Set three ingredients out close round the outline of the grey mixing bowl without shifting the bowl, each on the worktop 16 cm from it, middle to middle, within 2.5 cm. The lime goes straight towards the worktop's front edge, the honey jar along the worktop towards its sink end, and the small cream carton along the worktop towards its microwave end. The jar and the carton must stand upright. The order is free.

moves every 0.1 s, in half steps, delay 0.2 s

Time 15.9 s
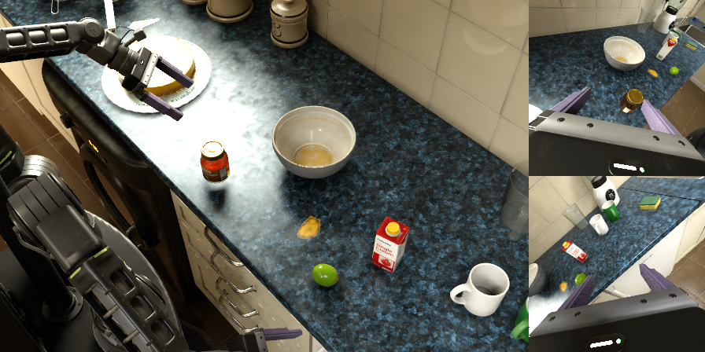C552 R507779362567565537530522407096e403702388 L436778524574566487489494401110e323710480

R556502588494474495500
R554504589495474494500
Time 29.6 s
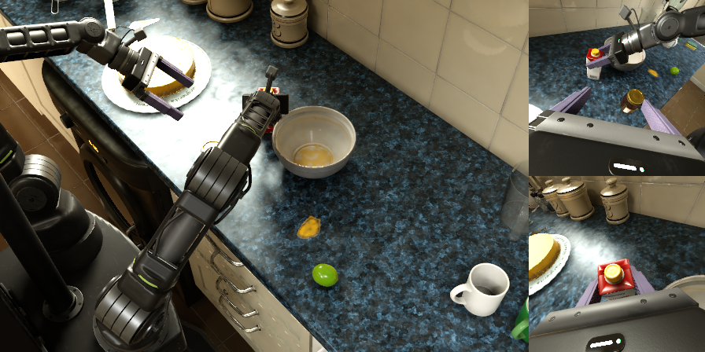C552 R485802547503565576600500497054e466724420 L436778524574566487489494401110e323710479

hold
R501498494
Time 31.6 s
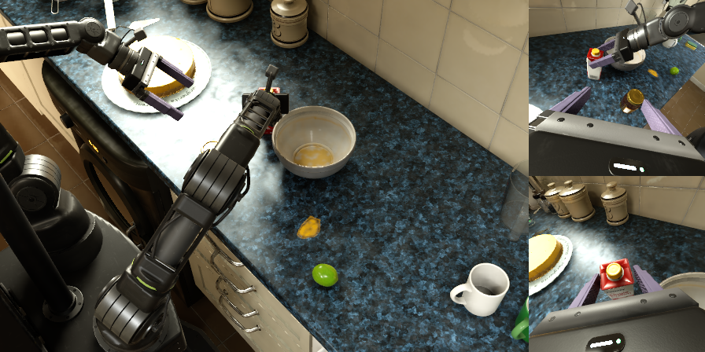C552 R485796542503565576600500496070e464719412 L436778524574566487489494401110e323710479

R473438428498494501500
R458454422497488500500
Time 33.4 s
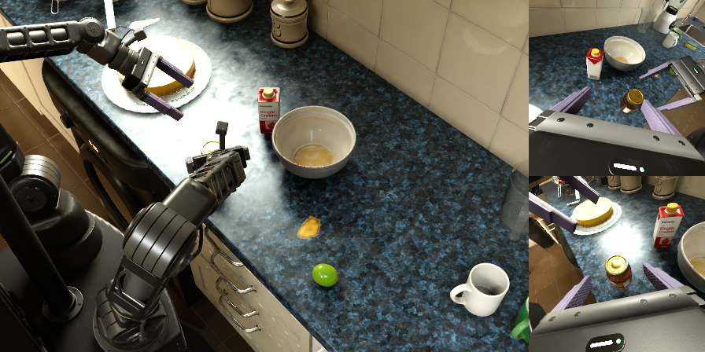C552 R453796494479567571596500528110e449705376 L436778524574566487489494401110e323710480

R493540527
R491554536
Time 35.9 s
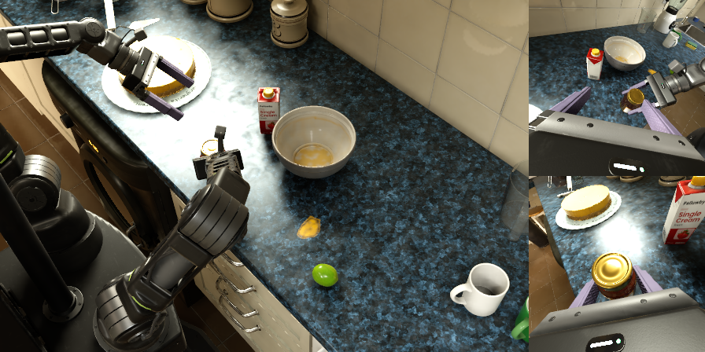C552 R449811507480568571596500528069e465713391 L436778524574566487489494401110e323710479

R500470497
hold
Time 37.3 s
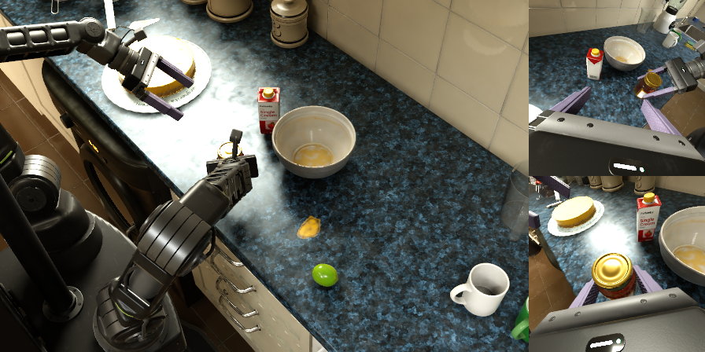C552 R467802491491568573599500512069e452706376 L436778524574566487489494401110e323710480

R590488440500522500500
R595488447500520500500
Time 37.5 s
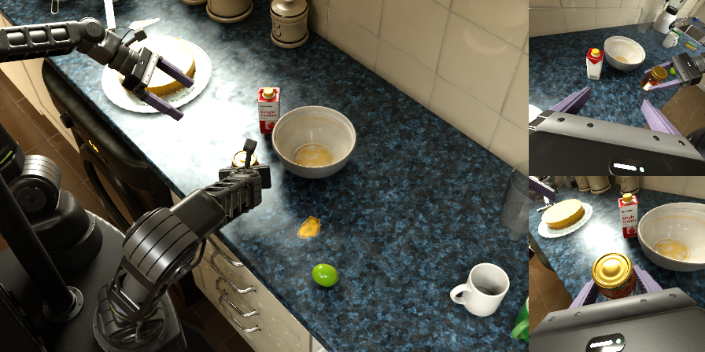C552 R476801484497568574600500504069e448705372 L436778524574566487489494401110e323710480

R599488456500520500500
R602488464500522500500
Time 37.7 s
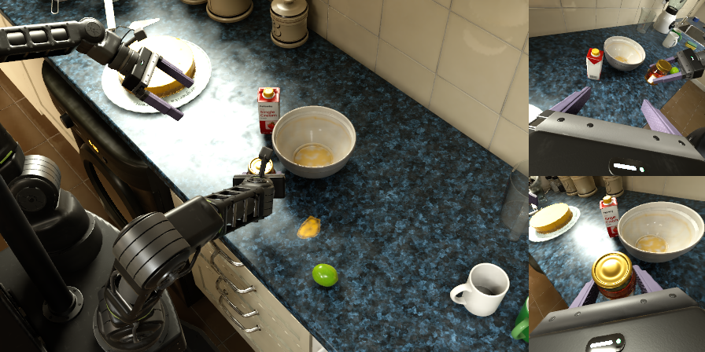C552 R487800478503568574600500496069e446705371 L436778524574566487489494401110e323710480

R603488472500522500500
R605490479500522500500
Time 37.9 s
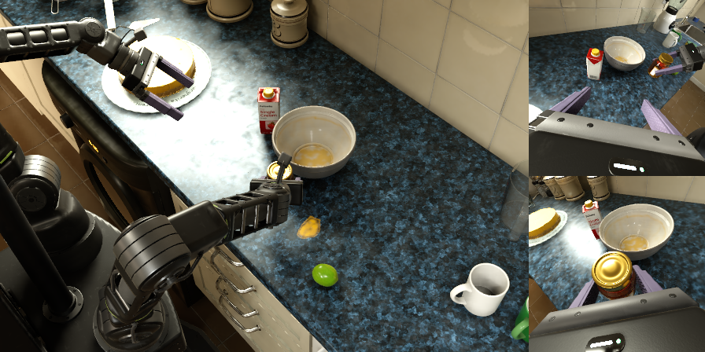C552 R499799474508568573599500488069e448706371 L436778524574566487489494401110e323710480

R607494487502522499500
R606498497500522497500e553524509
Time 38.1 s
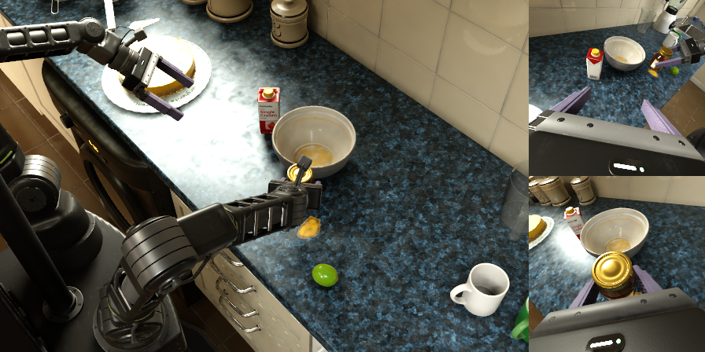C552 R510798472514568572598501480069e451707371 L436778524574566487489494401110e323710480

R603508510499520498500e560530516
R597516522502520499500e561532530
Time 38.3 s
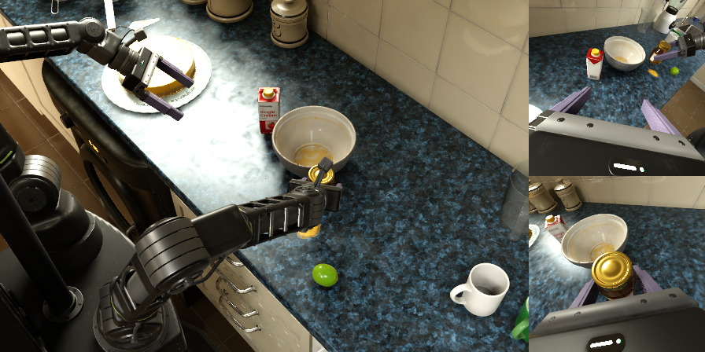C552 R522799472520568571596500472069e457710372 L436778524574566487489494401110e323710480

R577532538502516499500e559536541
R555544546500512497500
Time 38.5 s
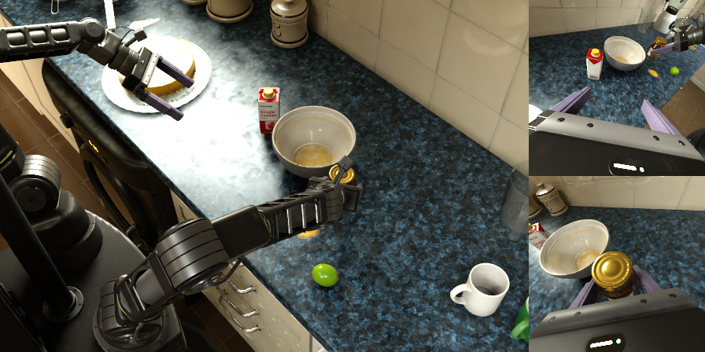C552 R534801475525568569594501465069e464713375 L436778524574566487489494401110e323710479

R530546538
R511538522502502499500
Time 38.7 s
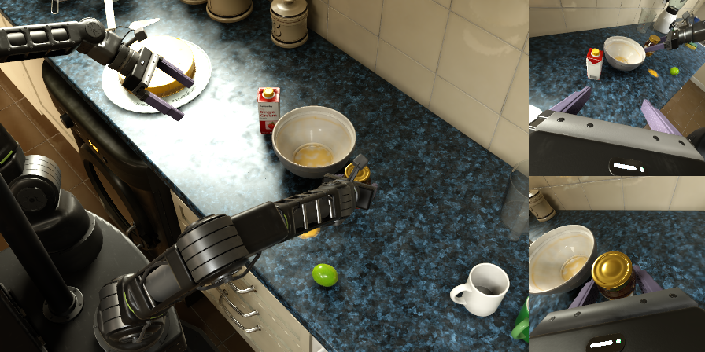C552 R541807480528568568592500461069e471718381 L436778524574566487489494401110e323710479

R500528507
R496518501
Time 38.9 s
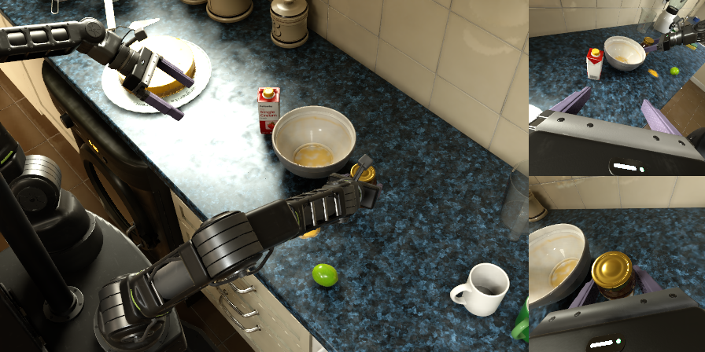C552 R542812483529568568592500460069e474721383 L436778524574566487489494401110e323710479

R496506501
R497498500
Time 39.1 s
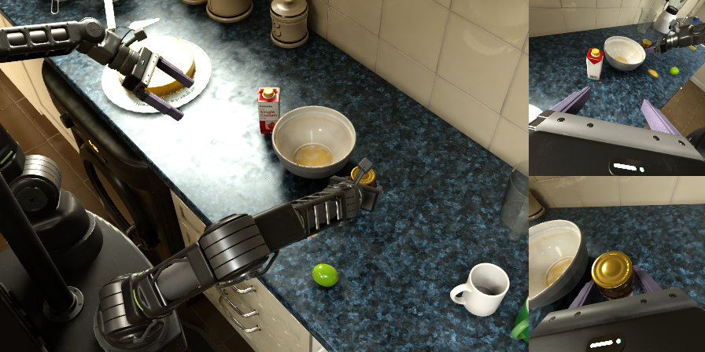C552 R542814483529567568592500460069e476722382 L436778524574566487489494401110e323710479

hold
L499498498
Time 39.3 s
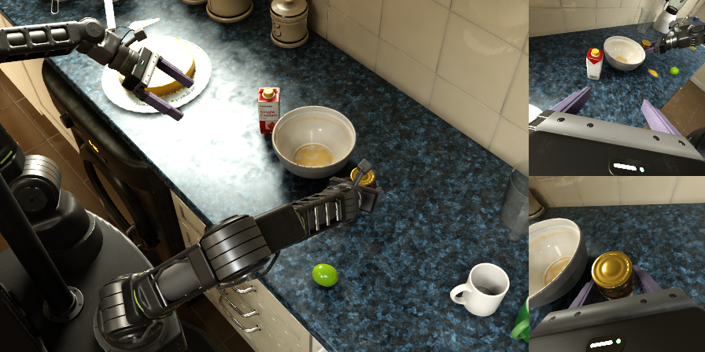C552 R542814483529567568592500460069e476722383 L436778524574566487489494401110e323710479

R497500500500500500516
hold
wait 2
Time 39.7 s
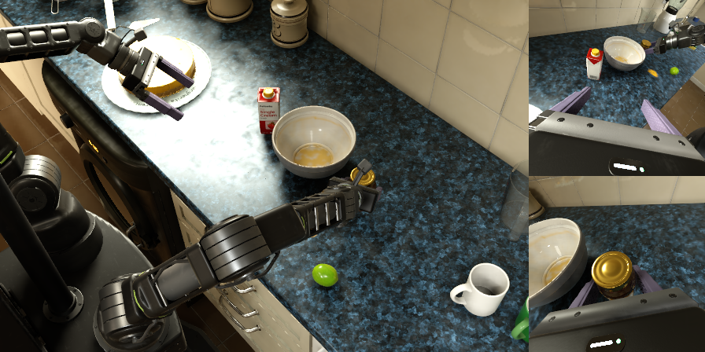C552 R542814483530567568592500460069e476722383 L436778524574566487489494401110e323710479

hold
hold
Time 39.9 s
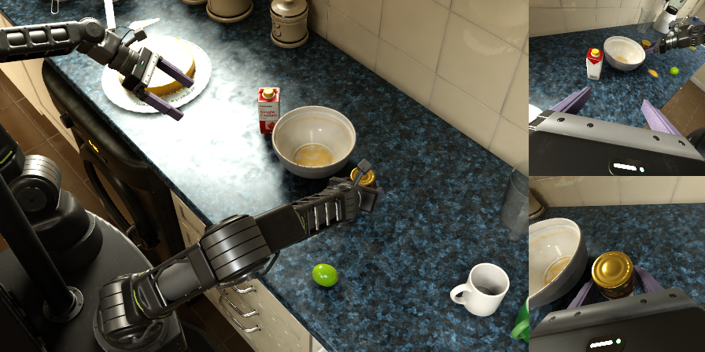C552 R542814483529567568592500460082e476722383 L436778524574566487489494401110e323710479

hold
hold
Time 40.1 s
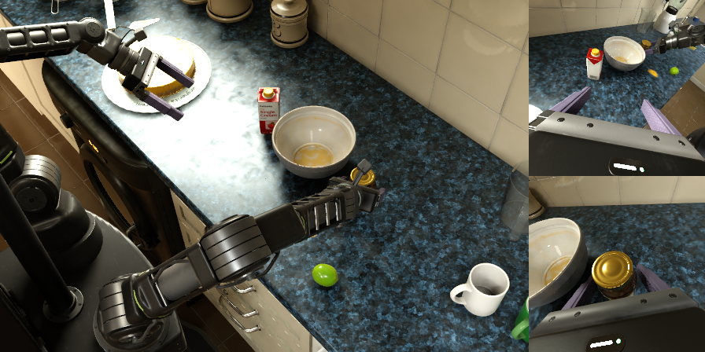C552 R542815483529567568592500460085e476722383 L436778524574566487489494401110e323710479

R495490494 L508500487500502500479
R492478486 L517504473
R489460474 L531508453502506499500
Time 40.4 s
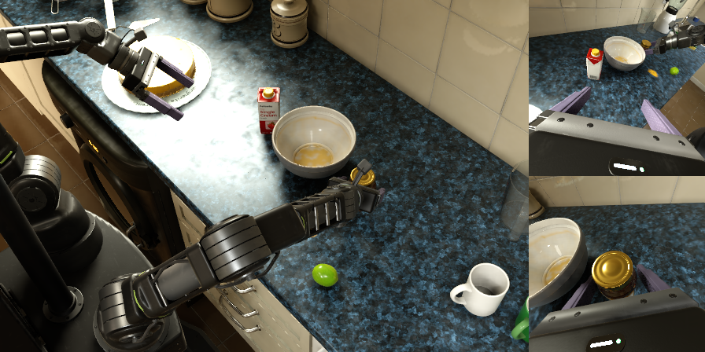C552 R542814483529567568592500460085e476722382 L437778523574566487488494401110e324710480

R485446462 L543510437502508499500
R485434452500502500500 L554512424502510499500
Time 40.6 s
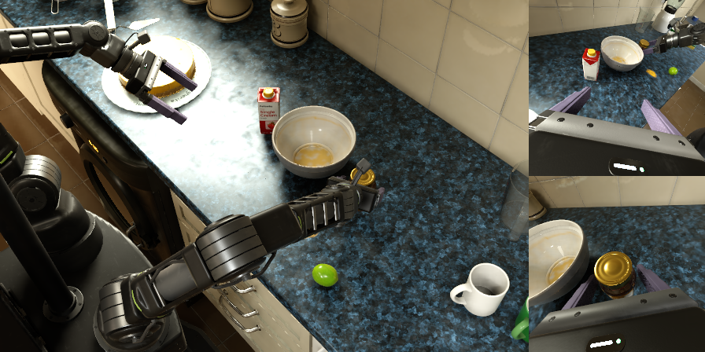C552 R541810480530567568592500460085e472719380 L440779518574566486486494401102e324710480

R492432444500504500525 L558514416502510499500
R513440432502514499500 L559516414502510499500
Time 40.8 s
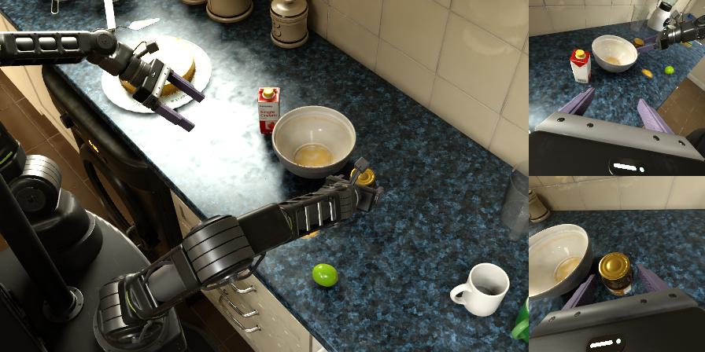C552 R539803475530567568591500459085e467715377 L447781510574566483483495402089e327709481

R532450421503524498500 L561516414502510499500
R545462418503530498500 L561516414502510499500
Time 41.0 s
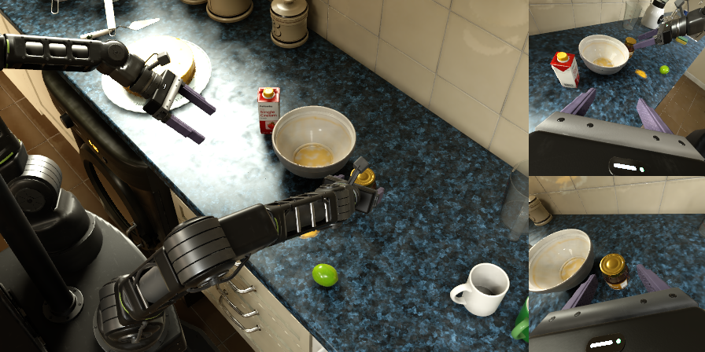C552 R541796468534567566589499455085e460711374 L453783501573566481479495402089e331707482

R555472419503532498500 L560514415502512499500
R559482418503530498500 L560516415502512499500
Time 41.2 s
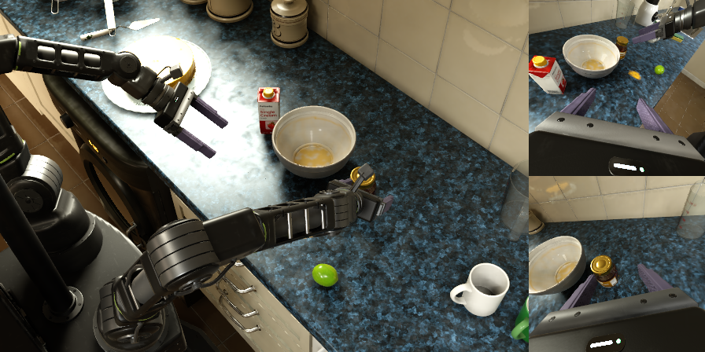C552 R546792459542565563584499445098e456709371 L461785491572566479475496403089e337706483

R562488418503530498500 L561516414502510499500
R555490429503528498500 L560516415500510497500
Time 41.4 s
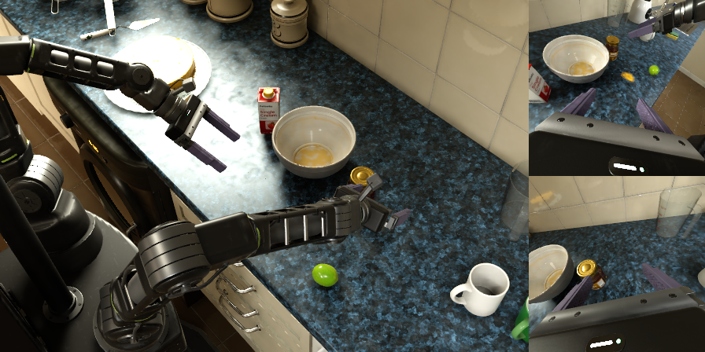C552 R552790450549564559577500436110e454708370 L468787482571566476470496405089e345704483

R544492438503524498500 L558516416500510497500
R533492454502518496500 L560518415502510499500
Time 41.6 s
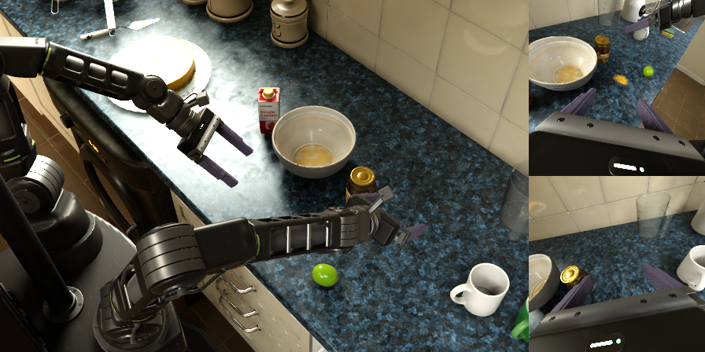C552 R559789442556563554569500428110e454708370 L475789473570566473467497406089e353703483

R519494472500510497500 L560518415502512499500
R507496485 L559518418502512496500e578504478
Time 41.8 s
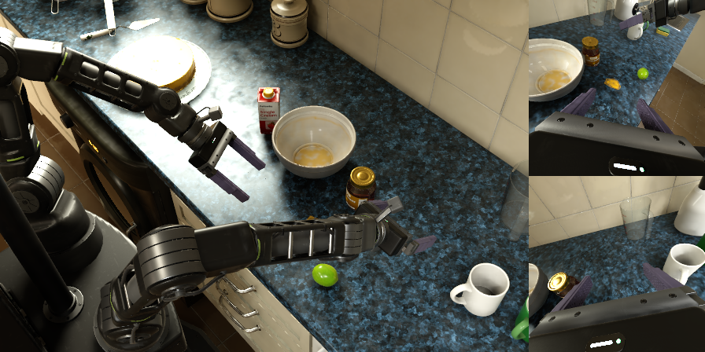C552 R563788436560562550564500423110e454709369 L482791463569567471463497407089e362703481

R499498496500502500500 L560518415502510496500e579508476
L560518415502510499500
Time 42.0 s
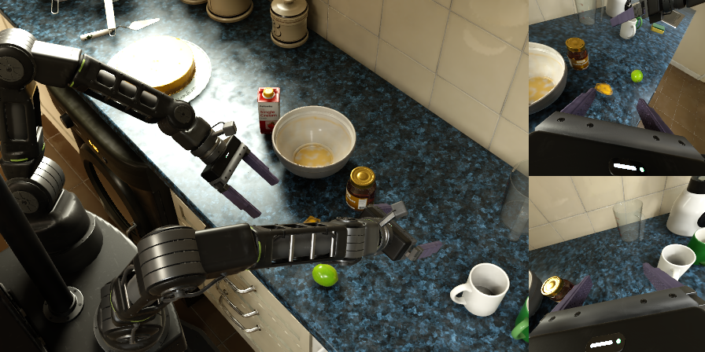C552 R565788434561562549563500422110e454709369 L489794454568566468459498409089e371704479

L559518421502510499500
L554518424500510497500
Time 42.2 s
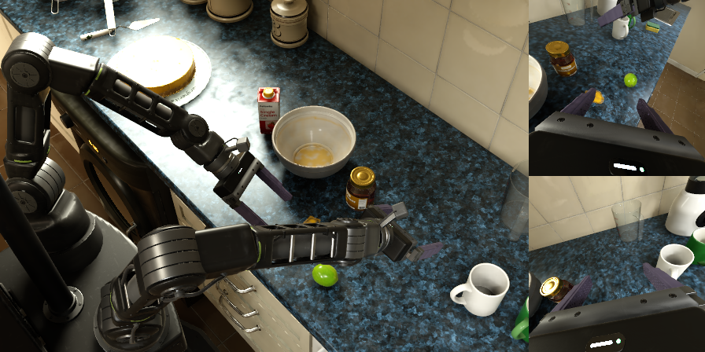C552 R565788434562562549562500422110e454708369 L496796445566567466456499410089e380705476

L548514433500508497500
L535508453500506497500
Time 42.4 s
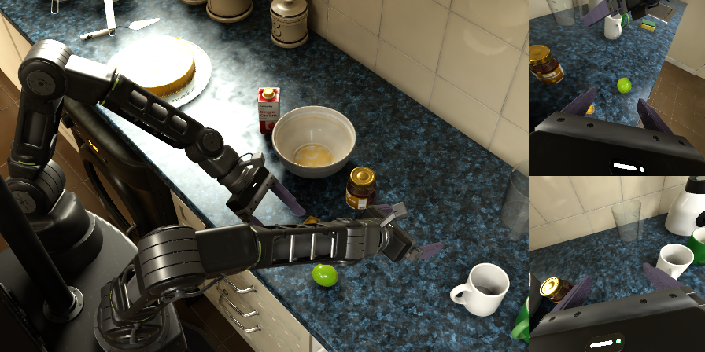C552 R565788434562562549562500422110e454708369 L502799436565567464452499412089e387707473

L521504468499504498500
L509500486499502498500
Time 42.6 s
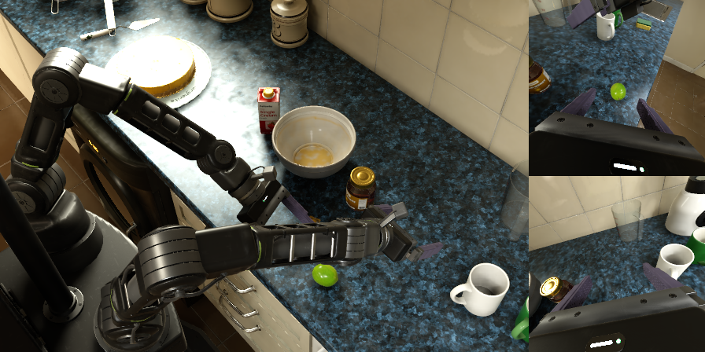C552 R565788434562562549562500422110e454708369 L506801431564567463450500413089e392709470

hold
hold
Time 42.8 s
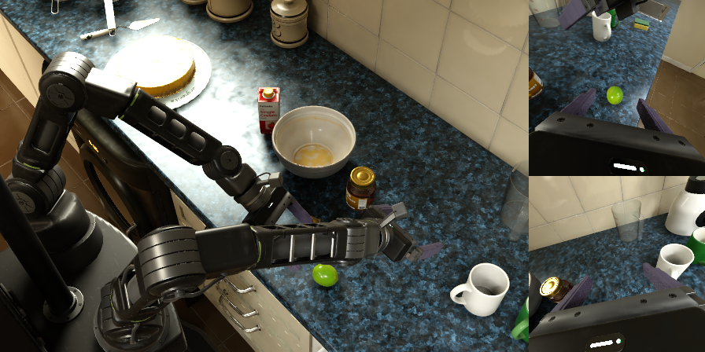C552 R565788434562562549562500422110e454708369 L508801429564566462449500414089e394710469

hold
hold
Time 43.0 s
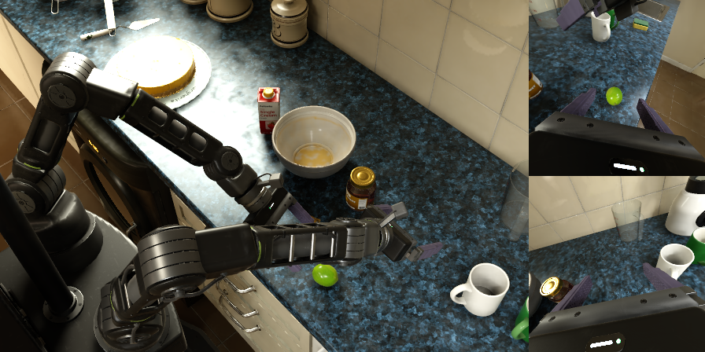C552 R565788434562562549562500422110e454708369 L508801429564566462449500414089e394710469

hold
R497498502 L496496501
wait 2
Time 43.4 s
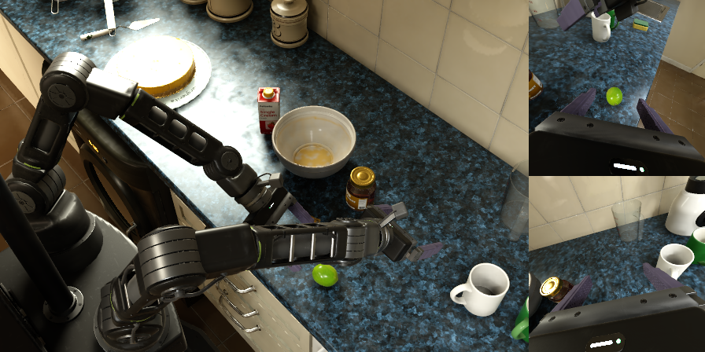C552 R565788434562562549562500422110e454708369 L508801429565566462449500414089e394710469

hold
L503510498
L511522492
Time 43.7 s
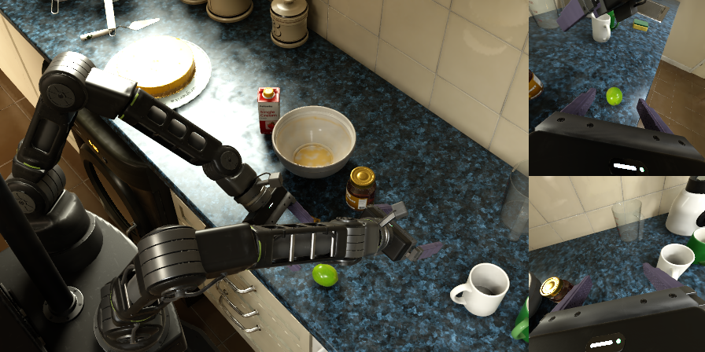C552 R565788435562562549562500422110e454708369 L508800429565566462449500414089e394710469

L522540486
L530554481
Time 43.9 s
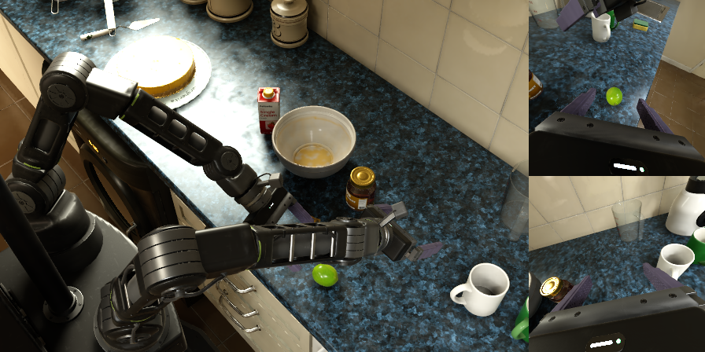C552 R564788435562562549562500422110e454708369 L509802428564566462449500414089e396711470

L535558480
L532552482500500500460
